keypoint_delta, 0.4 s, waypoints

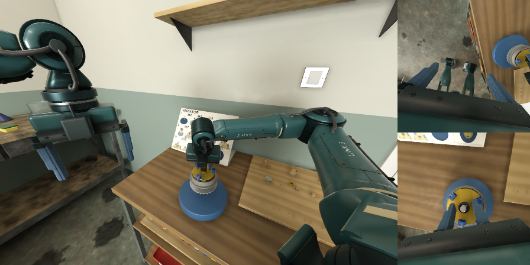R 20 341 418, 5 91 41, 99 1 -14, 37. L -214 179 231, 0 100 0, 87 0 50, 110. Base. Head -30 25. Camera 511, 0 42 91, 100 0 0

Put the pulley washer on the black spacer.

R513439505498502496498502498 L500500500 B500500500 E500500
